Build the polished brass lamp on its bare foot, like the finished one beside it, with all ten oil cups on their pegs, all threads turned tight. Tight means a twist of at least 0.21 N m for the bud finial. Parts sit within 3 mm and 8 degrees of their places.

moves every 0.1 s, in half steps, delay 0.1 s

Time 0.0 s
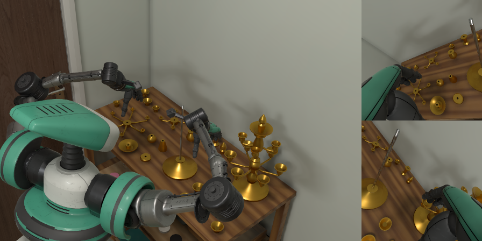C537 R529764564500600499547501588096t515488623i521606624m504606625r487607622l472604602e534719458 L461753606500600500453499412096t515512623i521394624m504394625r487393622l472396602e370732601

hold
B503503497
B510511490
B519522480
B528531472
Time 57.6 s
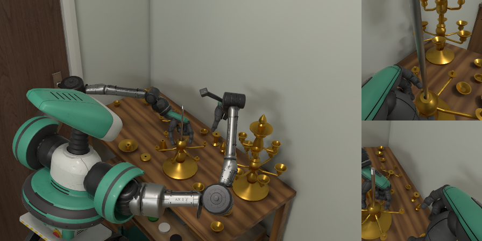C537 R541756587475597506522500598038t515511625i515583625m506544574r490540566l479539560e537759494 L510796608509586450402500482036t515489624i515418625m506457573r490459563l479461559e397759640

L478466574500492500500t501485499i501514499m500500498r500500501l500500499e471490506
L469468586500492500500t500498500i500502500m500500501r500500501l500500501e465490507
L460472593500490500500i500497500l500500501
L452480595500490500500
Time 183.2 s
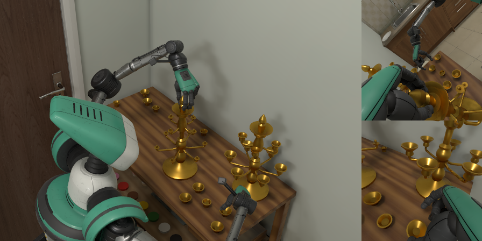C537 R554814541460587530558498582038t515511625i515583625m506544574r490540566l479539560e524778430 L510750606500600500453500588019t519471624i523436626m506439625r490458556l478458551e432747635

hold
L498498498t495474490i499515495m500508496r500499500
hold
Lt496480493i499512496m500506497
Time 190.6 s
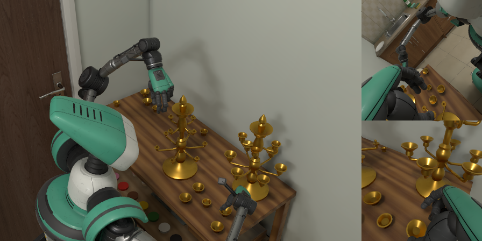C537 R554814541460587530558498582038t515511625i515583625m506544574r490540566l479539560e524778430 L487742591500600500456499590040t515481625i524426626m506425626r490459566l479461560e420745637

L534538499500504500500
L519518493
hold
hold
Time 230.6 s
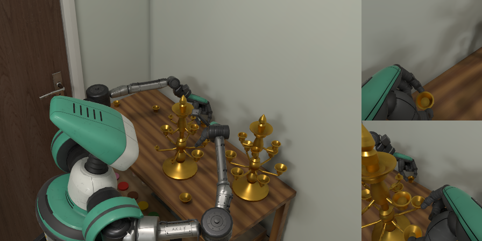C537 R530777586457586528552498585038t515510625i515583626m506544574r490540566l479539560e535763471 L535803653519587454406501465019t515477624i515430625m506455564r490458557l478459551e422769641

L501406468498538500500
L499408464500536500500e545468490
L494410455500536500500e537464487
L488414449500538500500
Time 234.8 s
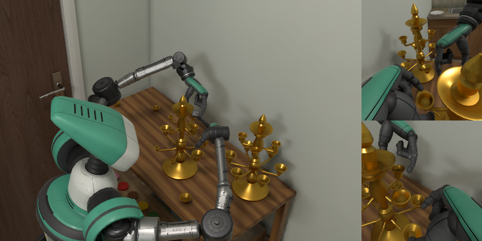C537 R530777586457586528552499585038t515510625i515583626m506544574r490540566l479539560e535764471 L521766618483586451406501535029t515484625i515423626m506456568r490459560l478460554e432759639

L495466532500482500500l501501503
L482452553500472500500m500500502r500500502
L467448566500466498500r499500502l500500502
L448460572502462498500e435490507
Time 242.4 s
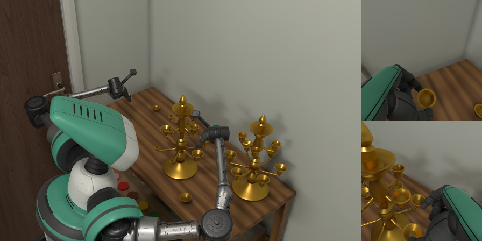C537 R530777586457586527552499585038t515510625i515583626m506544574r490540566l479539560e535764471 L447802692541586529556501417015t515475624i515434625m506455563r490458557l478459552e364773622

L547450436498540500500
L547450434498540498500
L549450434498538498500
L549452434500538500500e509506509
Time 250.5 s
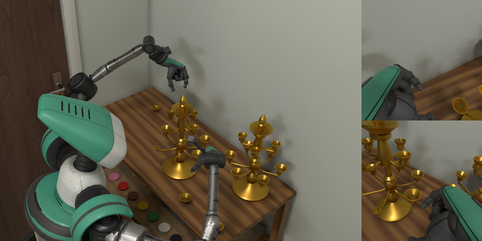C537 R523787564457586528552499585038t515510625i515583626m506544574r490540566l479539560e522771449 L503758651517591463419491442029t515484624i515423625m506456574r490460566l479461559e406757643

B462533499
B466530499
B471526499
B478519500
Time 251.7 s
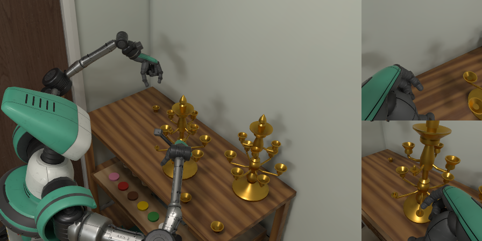C537 R498787571457586528553499585038t515510625i515583626m506544574r490540566l479539560e494771456 L478758658517591462419491442029t515484624i515423625m506456574r490460566l479461559e379757651

hold
hold
hold
R511506487500506500500 L507508519500502498500
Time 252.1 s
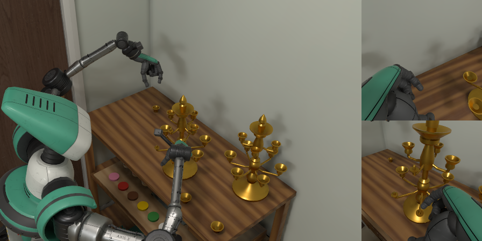C537 R498787571457586528553499585038t515510625i515583626m506544574r490540566l479539560e494771456 L479758658517591462419491442029t515484624i515423625m506456574r490460566l479461559e379757651

R526514470500512500500 L515520539500504498500
R544526453500520500500 L523538564498506496500
R555532442500524500500 L526548578498508496500
R562536433500528500500 L523560588500508494500
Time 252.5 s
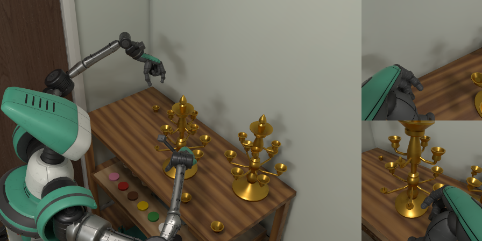C537 R505791564461586532561499579038t515510625i515583626m506544574r490540566l479539560e492772451 L482764667517591461417492445029t515484624i515423625m506456574r490460566l479461559e381758651

R564536429500530500500 L517566588500506494500
R564538429500530500500 L511572587500504494500
R564538429500530500500 L509576583499504492500
R564538429500530498500e464496451 L506582579499502492500
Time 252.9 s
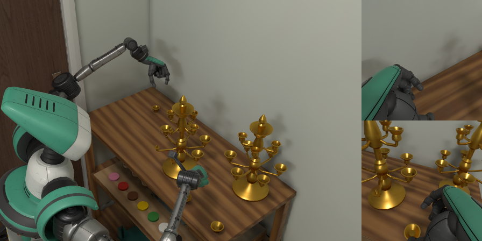C537 R518799550468586540576499565038t515510625i515583626m506544574r490540566l479539560e485775438 L485778685518590460414495449029t515484624i515423625m506456574r490460566l479461559e387762651

R564538431500530498500 L502586572498500494500
R564536431500528500500 L493590566500498494500
R564538431498528500500 L483592559501498492500
R562536433498528500500 L472592550501496492500
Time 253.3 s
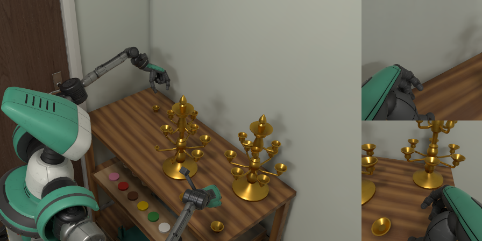C537 R532807535477586545588498548038t515510625i515583626m506544574r490540566l479539560e478774429 L485796699522588458414498450029t515484624i515423625m506456574r490460566l479461559e395768650

R555534438500528500500 L465586539498494494500e480532504
R544526451500522500500 L464568525498494496500e469524506
R531516466500514500500 L471546516
R515506483 L485522507500498498500
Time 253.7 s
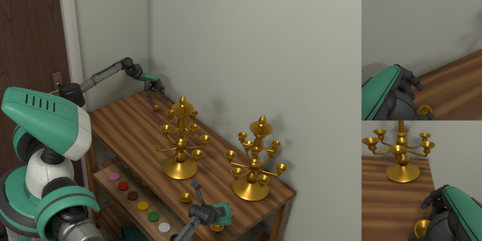C537 R542813524485586548595498532038t515510625i515583626m506544574r490540566l479539560e474775425 L479812706527587458415501447029t515484624i515423625m506456574r490460566l479461559e392774650

hold
R500500500
hold
R500502500500502500500
R504524496
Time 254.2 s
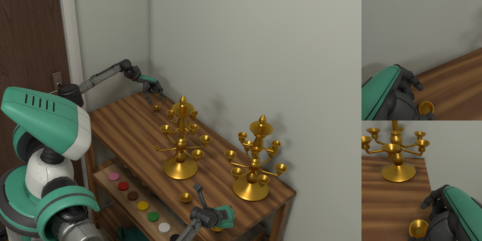C537 R544814522486586548595498530038t515510625i515583626m506544574r490540566l479539560e473774425 L478814707528587458416502446029t515484624i515423625m506456574r490460566l479461559e391776651

R506548494
R506556494
R502550498t500504500i500498500
R500530500t500506500i500495500
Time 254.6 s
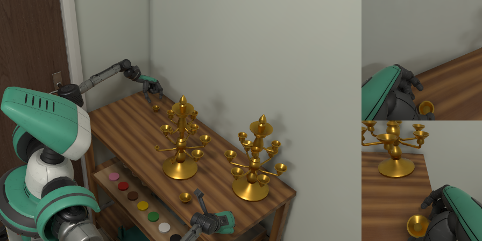C537 R545822521486587548595499530038t515510625i515583626m506544574r490540566l479539560e473776425 L478814707528587458416502446029t515484624i515423625m506456574r490460566l479461559e391776651

R500514500t500506500
Rt500504500i500495500
Rt500504500i500495500
Rt500499500i500495500
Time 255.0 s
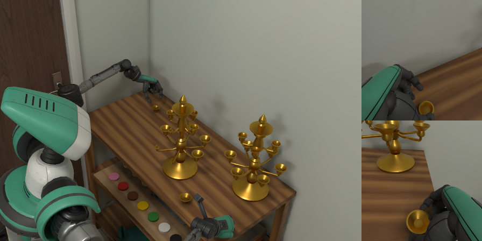C537 R545826521486587548595498530030t515516625i515578626m506544574r490540566l479539560e474777425 L478814707528587458416502446029t515484624i515423625m506456574r490460566l479461559e391776651

Rt500502499i500497499
Rt501507499i501493499m500500498r500501498l500500498
Rt501509499m500500497r500500497
Rt500509499i500492499m500500497r500500497l500500497
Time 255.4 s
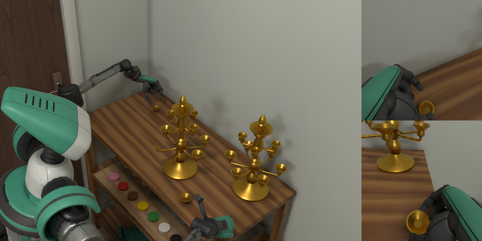C537 R545826521486587548595499530028t515516624i515575625m506544573r490541565l479539559e474777425 L478814707528587458416502446029t515484624i515423625m506456574r490460566l479461559e391776651

Ri500492499m500500497r500500497
R498496500500502498500m500500497r500500497l501500498
R489480507500504498500i501492499m500500497r500500497l501501498
R478460518500508500500
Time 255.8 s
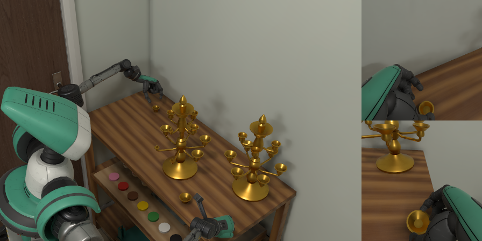C537 R544826521487587548596498529027t515517624i515575625m506544569r490540561l479540556e473777425 L478814707528587458416502446029t515484624i515423625m506456574r490460566l479461559e391776651

R463440537500512500500m500500497r500500497l500500498
R450432554500516500500
R438432569500518500500m500500497r499501498l500500498
R434438573500520500500e535494535
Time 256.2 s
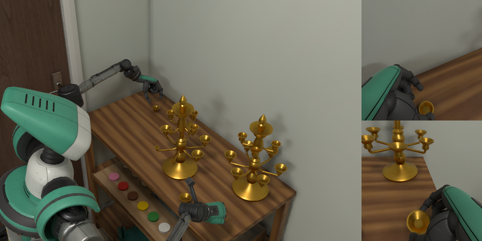C537 R537814530492587549598498520028t515517624i515575625m506544566r491540558l479540553e474775426 L478814707528587458416502446029t515484624i515423625m506456574r490460566l479461559e391776651

R430444575500522500500e543492546
R428446574500522500500m500501499r500501499l500501499
R424448574502522500500
R422452572502524500500
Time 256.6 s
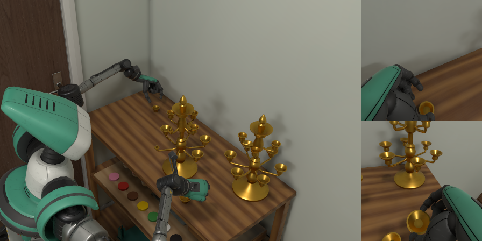C537 R523802546500587550600497504028t515517624i515575625m506545564r490541557l478541552e483774435 L478814707528587458416502446029t515484624i515423625m506456574r490460566l479461559e390776651

R420454572500524500500e556486607
R420458574500526502500e552476625
R422462578500526502500e543472640
R421468580500528500500e528468651
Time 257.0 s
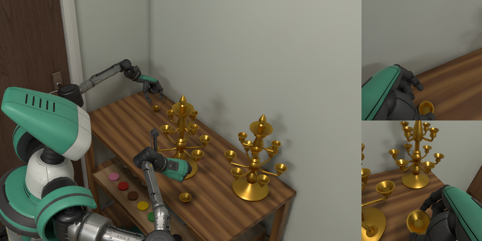C537 R507793561509586550599498486028t515517624i515575625m506545563r490542557l478541552e494772456 L478814707528587458416502446029t515484624i515423625m506456574r490460566l479461559e390776651

R423474586500528500500e510446653
R427482590500528500500e488420650
R434494593500528500500e471414638
R443500590500526500500e454418627
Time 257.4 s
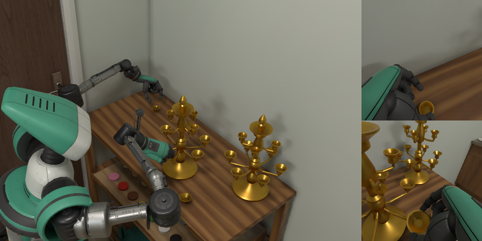C537 R492788579519586547594497467028t515517624i515575625m506545563r490542557l478541552e497761487 L478814707528587458416502446029t515484624i515423625m506456574r490460566l479461559e390776651

R456506571500522500500e454440597
R472506550500516500500e461458567
R486502525
R495500508
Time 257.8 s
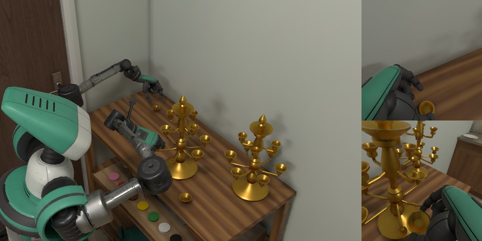C537 R485789593526586543588497453028t515517624i515575625m506545563r490542557l478541552e488748508 L478814707528587458416502446029t515484624i515423625m506456574r490460566l479461559e390776651

hold
hold
R501500512502500500500
R504500526
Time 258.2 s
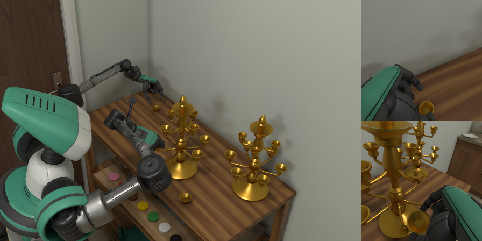C537 R485789594526586544588497453028t515517624i515575625m506545563r490542557l478541552e487747509 L478814707528587458416502446029t515484624i515423625m506456574r490460566l479461559e390776651

R503502532502500502500
R504502530
R502506522502500500500
R501508512
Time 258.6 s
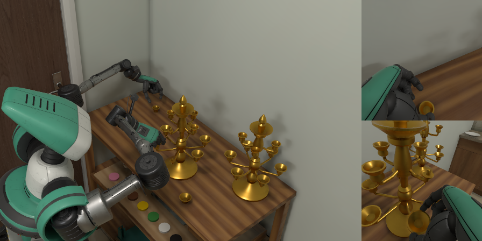C537 R486790600525586544588498453028t515517624i515575625m506545563r490542557l478541552e485748513 L478814707528587458416502446029t515484624i515423625m506456574r490460566l479461559e390776651

R500508504
R500506500
hold
hold
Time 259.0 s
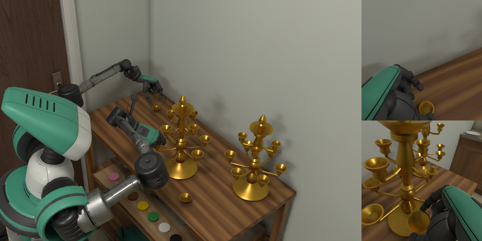C537 R486792601526586545588498453028t515517624i515575625m506545563r490542557l478541552e485750515 L478814707528587458416502446029t515484624i515423625m506456574r490460566l479461559e390776651

hold
R498502500 L500526500
R498506500 L502552500
R500510500 L504560500
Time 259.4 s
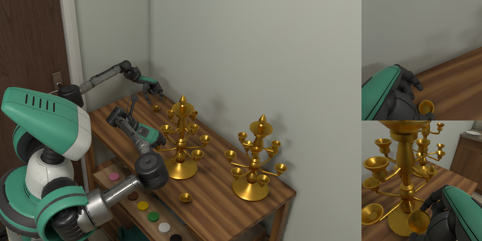C537 R486792601526586545588498453028t515517624i515575625m506545563r490542557l478541552e485750515 L478817707528587458416502446029t515484624i515423625m506456574r490460566l479461559e391777651

R500510500t501506499i501494499r500501500 L504548500t500497500i500502500
Rt500502500i500498500 L500530500t500495500i500504500
R500502498500498500500t500499500i500501500r500499500 L498514500t500495500
Ri500502500r500499500 L500504500t500496500i500504500
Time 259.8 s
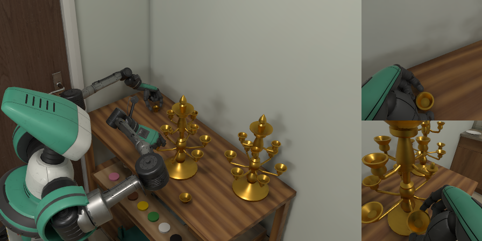C537 R485794601526585545588498453029t515516624i515576625m506545563r490542557l478541552e485751515 L478826707528586458416502447024t515480624i515426625m506456574r490460566l479461559e393781650

R500500500500500500500t500498500i500502500 Lt500496500i500503500
R500500500500502500500t500498500i500503500 Lt500496500i500503500
Rt500495500i500506500m500500502r500500501l500499501 Lt500501500i500503500
Rm500499505r500499502l500499504 Lt500498500i500502500
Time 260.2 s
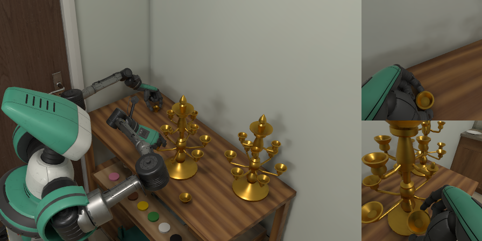C537 R486794601526586545588498453033t515514624i515579625m506545564r490541557l478541552e485751515 L478826707528586458416502447020t515477624i515428625m506456574r490460566l479461559e393781650

Rm500500506r500499506l500499503 Lt501494499i501505499m500500497r500500497l500500498
Rm500500506r500499504 Lt500495499i500502500
Rm500499505r500500503l501498503 Lt500495499i500503500m500500497r500500497l501500497
Rm500499504r500500502 Lm500500497r500500498
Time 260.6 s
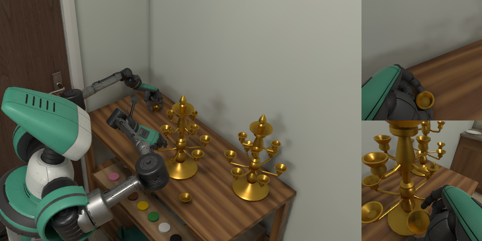C537 R486794601526586545588498453038t515510624i515583625m506544571r490540562l478540555e485751515 L478826707528587458416502447019t515476624i515429625m507456571r490460563l478461558e393781650

Rr500500502 Li500505499r500499498l500499498
Rr500500502l500500502 Li501505499
Rr500500502
Rl500501501
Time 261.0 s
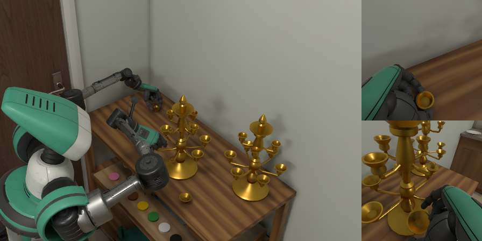C537 R486794601526586545588498453038t515510624i515583625m506543574r490540564l479538558e485751515 L478826707528587458416502446018t515476624i515429625m507456569r490459561l478460555e393781650

Rl500501501
hold
R498498498 L502496498m500500499r499500499l500500499
R497490490500498500500 L515484493500496500500t501495499i500505499
R494482477500494500500e508484477 L531466484500492500500r500499499
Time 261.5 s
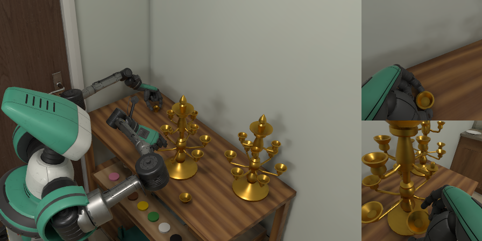C537 R485794601525586545588498453038t515510624i515583625m506543574r490540566l478539560e485751515 L479826707528587458416501446018t515476624i515429625m507456568r490459561l478460555e393781650

R491474459500490500500e515478457 L548442474500488500500m500500499r500499499
R494472443500486500500 L559424467502484500500
R508478424500482500500 L561414459502482498500t501494499i501506499r500500499l501500499e494462506
R527490412498478500500 L558412452500480498500t501493499i501507499m500499499
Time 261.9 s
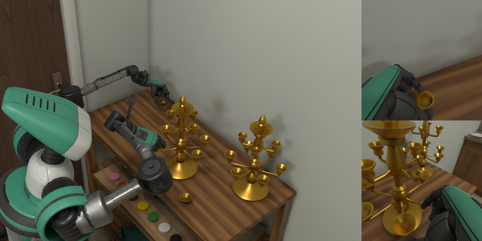C537 R484789592522585547592498461038t515510624i515583625m506543574r490540566l478539560e488747507 L489814702532587462421502439018t515476624i515429625m507456567r490458560l478460554e391777650

R545508411498474500500 L550410446500480500500t501492499i501508499m500499498r500499498l500499498
R557530418498472502500 L543410441500478500500m500499498
R564546431498472500500e514540369 L533410434500478500500m500500498r500499498
R567552437498470500500e500542370 L520412427498476498500i501508498
